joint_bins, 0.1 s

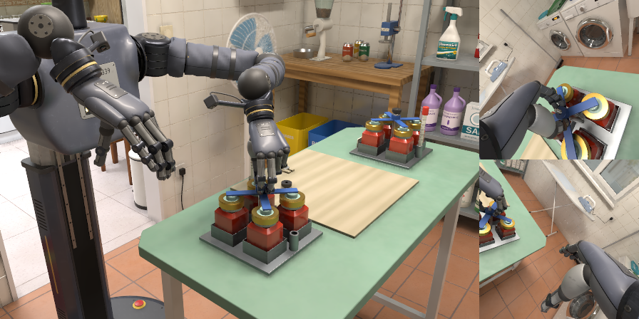R joints 78 59 -48 120 -103 91 -145, 490 -225 287, 1 0 -100, 94 34 0, 96, tips 15 -12 123, 21 106 124, 4 106 125, -13 107 122, -28 104 102. L joints 78 45 -79 113 64 -62 32, 525 84 135, 2 -1 -100, -77 64 -2, 25, tips 15 -27 124, 24 -67 125, 6 -68 126, -10 -43 56, -22 -42 51. Torso joints 688. Base. Camera 990 -634 557, -54 74 -39, 81 59 -1

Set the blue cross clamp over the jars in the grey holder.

128 128 128 128 128 128 128 255 128 128 128 128 128 128 128 128 128 128 128 128 128 128 128 128 128 128 128 128 128 128 91 128 129 128 128 127 128 128 127 128 128 129 130 128 129 130 128 128 128 128
